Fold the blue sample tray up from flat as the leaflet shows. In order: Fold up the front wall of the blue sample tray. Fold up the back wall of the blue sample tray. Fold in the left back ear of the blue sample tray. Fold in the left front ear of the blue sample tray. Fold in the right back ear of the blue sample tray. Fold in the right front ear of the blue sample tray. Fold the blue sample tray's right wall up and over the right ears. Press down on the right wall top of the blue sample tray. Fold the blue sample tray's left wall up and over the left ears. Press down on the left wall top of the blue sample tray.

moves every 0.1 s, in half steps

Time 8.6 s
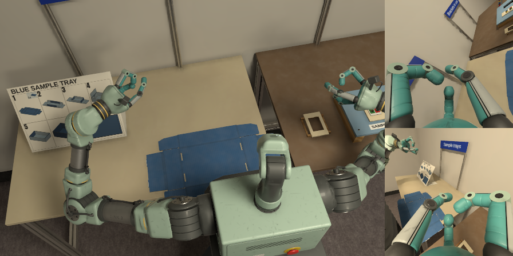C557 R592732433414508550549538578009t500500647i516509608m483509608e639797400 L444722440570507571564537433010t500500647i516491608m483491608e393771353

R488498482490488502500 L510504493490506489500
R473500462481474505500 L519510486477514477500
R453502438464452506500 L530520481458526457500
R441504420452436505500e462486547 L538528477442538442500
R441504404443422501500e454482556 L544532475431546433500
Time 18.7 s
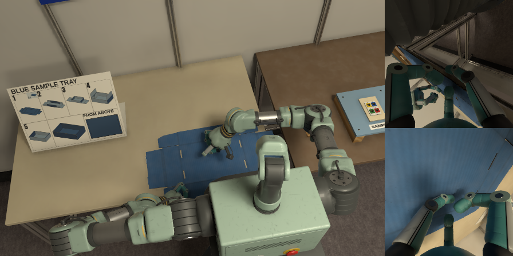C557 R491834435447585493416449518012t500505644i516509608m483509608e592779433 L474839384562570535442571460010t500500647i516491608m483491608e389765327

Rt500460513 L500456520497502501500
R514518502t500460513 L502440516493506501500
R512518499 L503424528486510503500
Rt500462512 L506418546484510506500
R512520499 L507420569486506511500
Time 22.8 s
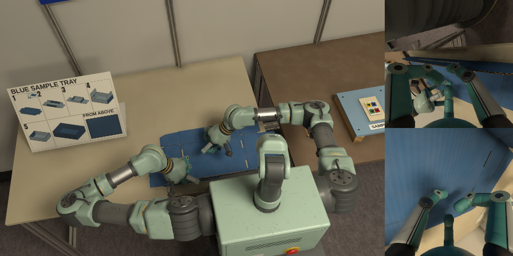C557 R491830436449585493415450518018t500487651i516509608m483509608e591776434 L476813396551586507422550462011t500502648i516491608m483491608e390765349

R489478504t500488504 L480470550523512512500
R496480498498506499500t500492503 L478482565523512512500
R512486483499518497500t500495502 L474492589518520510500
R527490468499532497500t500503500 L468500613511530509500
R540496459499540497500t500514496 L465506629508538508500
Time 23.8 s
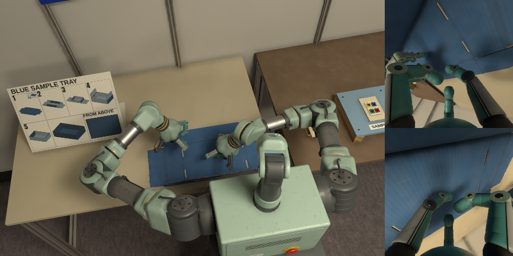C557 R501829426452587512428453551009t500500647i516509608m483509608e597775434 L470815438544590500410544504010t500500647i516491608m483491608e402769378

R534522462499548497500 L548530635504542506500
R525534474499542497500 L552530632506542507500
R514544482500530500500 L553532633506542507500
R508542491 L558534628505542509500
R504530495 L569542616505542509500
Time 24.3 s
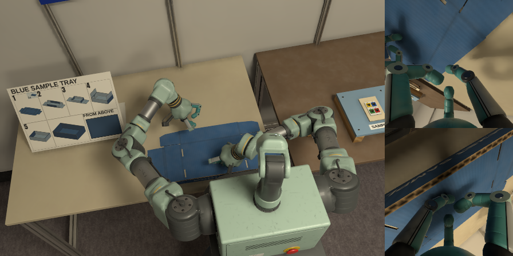C557 R504835422456587522441454566014t500507642i516509608m483509608e596782431 L479821463540591490414541531010t500500647i516491608m483491608e425771402

L585552594505544509500
Rt500493504 L602564562505544509500
L600564535504538506500
Rt500491506 L572548514504526506500
Rt500489508 L540526504
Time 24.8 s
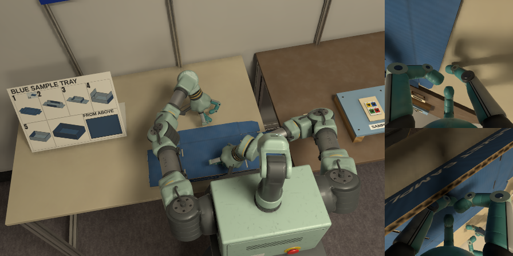C557 R505836422456587522441453566016t500510639i516509608m483509608e596783431 L495832474532593482423537552010t500500647i516491608m483491608e455773416

R500510500499500497500t500487509
Rt500486509
Rt500482511
Rt500480511
Rt500478512
Rt500476512
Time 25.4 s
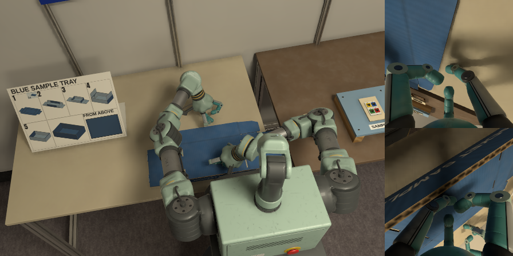C557 R504835422456587523441453566015t500509641i516509608m483509608e596783431 L497833474531593483423536553010t500500647i516491608m483491608e457773417

Rt500475512 L497498497
Rt500477512
R503514499t500476512
Rt500474512
Rt500473513
Rt500472513
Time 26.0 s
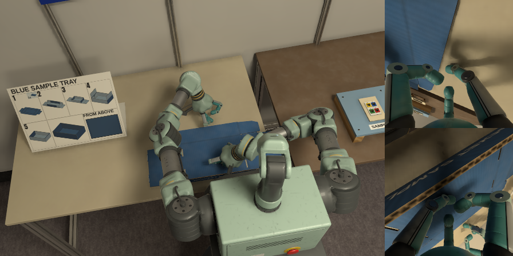C557 R504835422456587523441453566014t500507642i516509608m483509608e596783431 L496833474532593483423536553010t500500647i516491608m483491608e456773417

Rt500470513
Rt500470513 L500498496
Rt500469513 L509502489500502500500
Rt500468513 L518510479500504500500
L521512472
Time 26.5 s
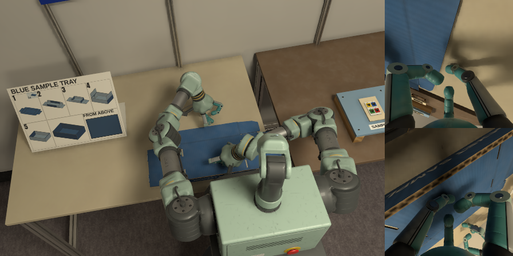C557 R504834422456587523441452566013t500505645i516509608m483509608e596782431 L497833473531593483424536554010t500500647i516491608m483491608e456774416

L516510468
Rt500468511 L509508469498500499500
Rt500467511 L506504472497500497500
Rt500466512 L501502477492502492500t500502502
Rt500466512 L500500480489502486500
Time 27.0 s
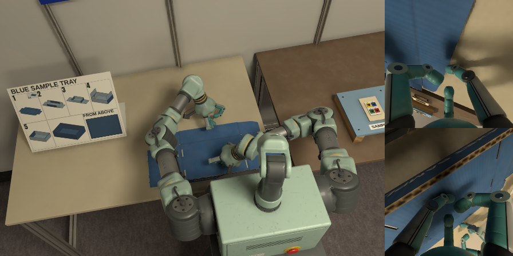C557 R504834422455587523441453566012t500504645i516509608m483509608e596782431 L499833469533593483424537554010t500501647i516491608m483491608e452776414

Rt500465512 L498492484484502482500
L497484488483502479500
L498484490486502483500t500496498
hold
hold
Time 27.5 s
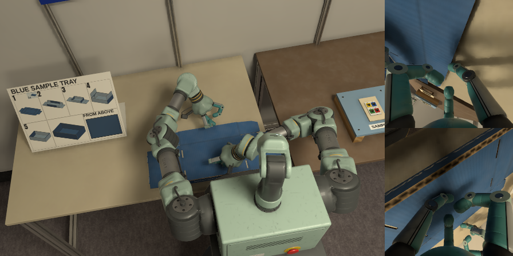C557 R504834422455587523441453566011t500503645i516509608m483509608e596782431 L499831468543587475429549551013t500506650i516491608m483491608e454775415

L500496491t500492496
Lt500491495
Lt500490495
Rt500467511 Lt500489494
L500498489t500488493
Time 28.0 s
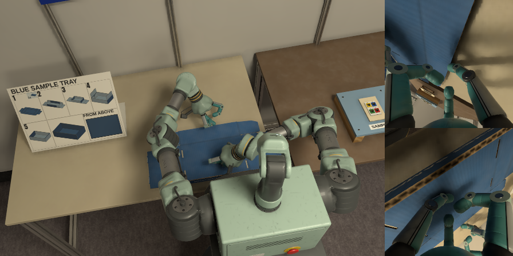C557 R504834422455587523441453566011t500503645i516509608m483509608e596782431 L499830468543587475430550551013t500505649i516491608m483491608e454775415

L500492485497502497500t500487493
R504524500t500468511 L502482481493502495500t500487493
R504524500497502497500 L503476477t500486492
L504472476t500486492
L506472472t500485491
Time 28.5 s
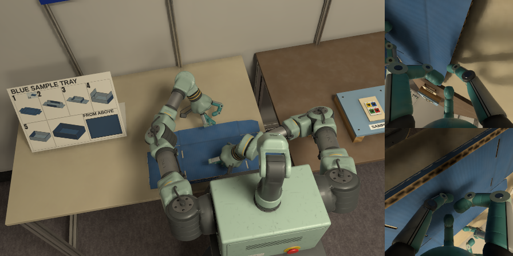C557 R504834422455587522442453566011t500502645i516509608m483509608e596782431 L499827467545586473431552550011t500503648i516491608m483491608e452774415

R504522502499502497500 L506470467
L508470462
R504522502499504497500 L510470456
R504522502 L514470449
L511474444
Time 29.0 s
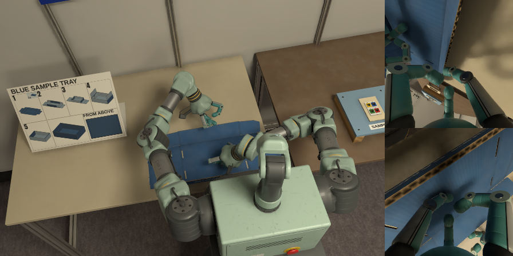C557 R504833422456587523443453567010t500501646i516509608m483509608e596782431 L499821461544585473431552550014t500493643i516491608m483491608e445773413

R504520502 L500486435499500497500t500496498
L487498429t500497498
R506518501 L472510420t500498499
R506518501 L463516416t500499500
L459526414
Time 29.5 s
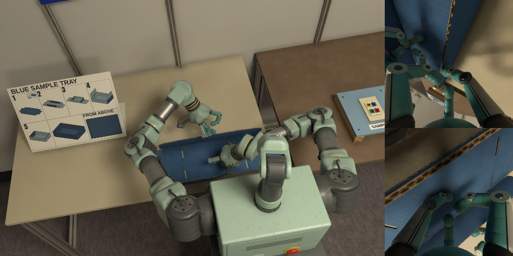C557 R504833422456587523443453567009t500500646i516509608m483509608e595782431 L497821449545585473431553550016t500491641i516491608m483491608e433777405

L463532420t500504503
L472530440t500507504
L485524460t500509505
Lt500509505
Rt500471510 Lt500507504
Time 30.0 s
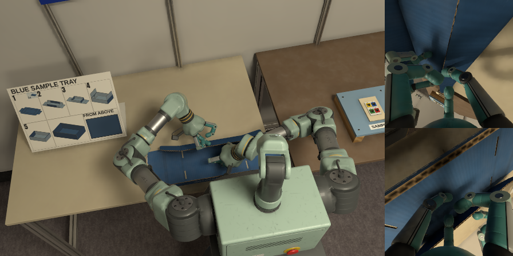C557 R504833422456587523443453567009t500500646i516509608m483509608e595782431 L492825439546585473431553550015t500492641i516491608m483491608e424781397

Lt500508505
Lt500509506
Rt500472510
Lt500511507
Lt500512508
Lt500514508
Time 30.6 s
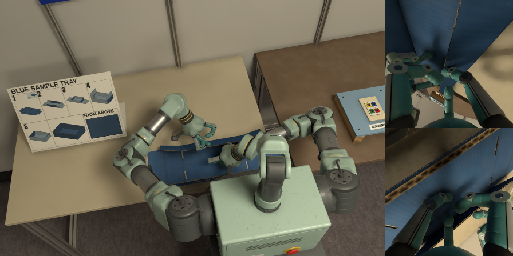C557 R504833422456586523443453567009t500500646i516509608m483509608e595782431 L491825439546584473432553550015t500491641i516491608m483491608e424781397

Lt500515509
Lt500516509
Lt500517510
Rt500473509 Lt500519510
Lt500520511
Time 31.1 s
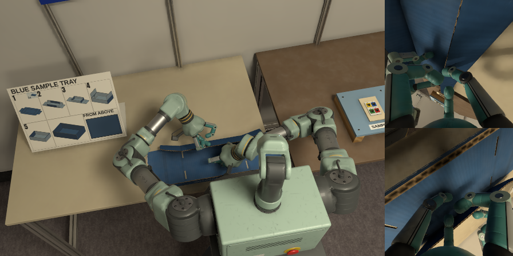C557 R504833422456586524443452567009t500500646i516509608m483509608e595782431 L492824439547584473432554550014t500493642i516491608m483491608e424781397

Lt500521511
Lt500522511
Rt500474510 Lt500523511
Lt500524511
Lt500525512
L497510501t500526512
R506516501 L493494530501502507500t500527512
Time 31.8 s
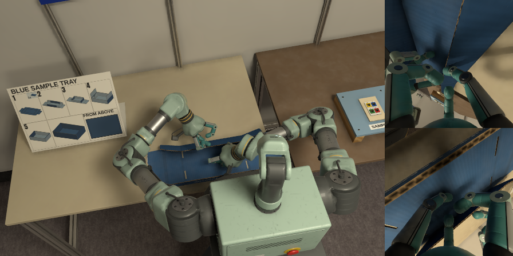C557 R504833422456586524443452567009t500500646i516509608m483509608e595782431 L492824438547584472432554550013t500495644i516491608m483491608e424780397

L491480561504500511500t500527511
R506514501 L488480582t500527510
R506512501 L492486584t500517505
R507510499 L493496576t500510502
R507510499t500475509 L488506562502498501500t500490497
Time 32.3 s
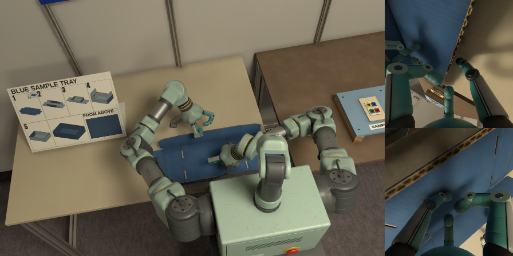C557 R504833422456587523443453567010t500499647i516509608m483509608e595782432 L489822453543586474430551550027t500526656i516491608m483491608e431775405

R507510499t500476509 L466510544500486500500t500481494
L441510524499472497500t500480493
L423508512497460497500t500486494
Rt500478508 L413508505498456495500t500491496
L410506502498454495500
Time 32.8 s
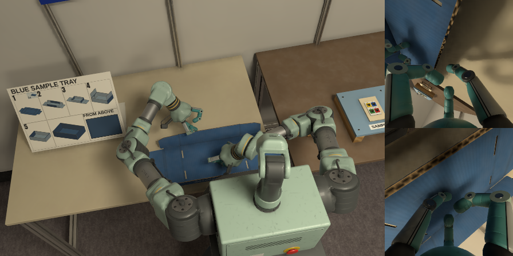C557 R504833422456587524443453567010t500498648i516509608m483509608e595782432 L477824458549585482423553535011t500502648i516491608m483491608e428776402

Rt500479508 L409506499498454495500
Rt500480508 L409506493497454497500
Rt500480507 L410506491497454497500
Rt500480507 L411506485495454496500
Rt500480507 L412506481495454496500
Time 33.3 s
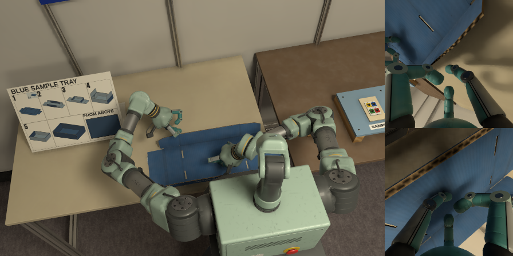C557 R504833422456587524443453567010t500498647i516509608m483509608e595782432 L460825457555583496417555510009t500500647i516491608m483491608e416777391

Rt500481507 L412508477496454494500
Rt500482507 L419504467497458497500
L440492437499470497500
Rt500482507 L472474409
Rt500483507 L516464389
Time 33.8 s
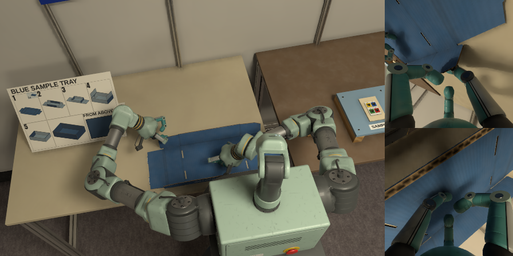C557 R504833422456587523443453567010t500499647i516509608m483509608e596782431 L448825450557582507419557491009t500500647i516491608m483491608e404777376

L557460390
L596466415498500499500
Rt500484507 L619476447t500499499
L628490491
L623502528
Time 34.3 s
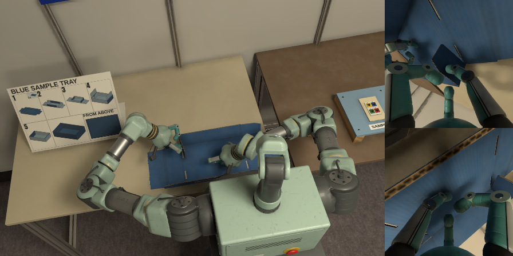C557 R504833422456587523443453567010t500499647i516509608m483509608e596782431 L465820436557582507419557490010t500501647i516491608m483491608e399776368

Rt500485507 L601512558t500498499
L576518570
Rt500485506 L548514556
Rt500485506
L510502513
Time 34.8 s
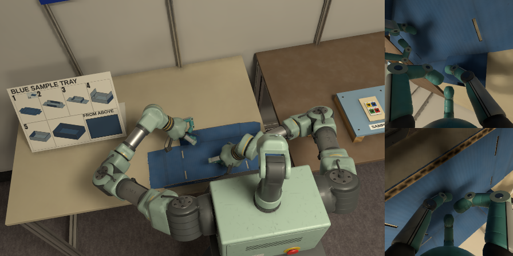C557 R504833422456587523443453567010t500499647i516509608m483509608e596782431 L477823446557582507419557490010t500499646i516491608m483491608e409780380

hold
Rt500486506 L502498501
hold
Lt500501500
hold
Rt500486506
L504498502
hold
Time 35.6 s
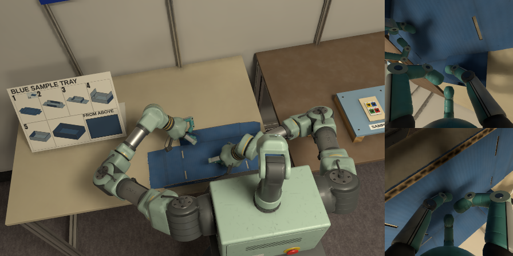C557 R504833422456587523443453567009t500500647i516509608m483509608e596782431 L477823446557582507419558490010t500500646i516491608m483491608e409780381

Rt500487506
hold
hold
L479486463
L452478431
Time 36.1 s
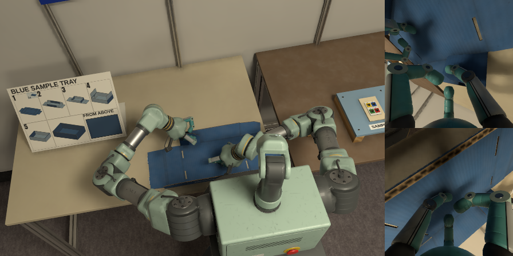C557 R504833422456587523443453567009t500500647i516509608m483509608e596782432 L476822444557582507419557490010t500500646i516491608m483491608e409780381

L415476419
L394482432
Rt500488506 L392492463
L402498485
L426494463
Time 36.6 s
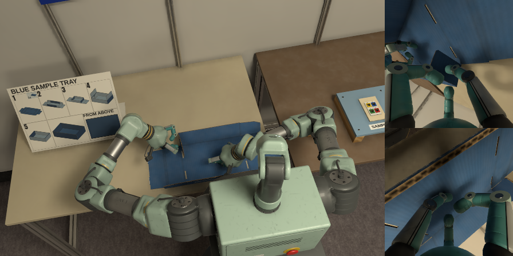C557 R504833422456587523443453567009t500500647i516509608m483509608e596782431 L457820435557582507419558490009t500500646i516491608m483491608e398775366

L451484426
L470474389
L481470369
L486470363
L488474362
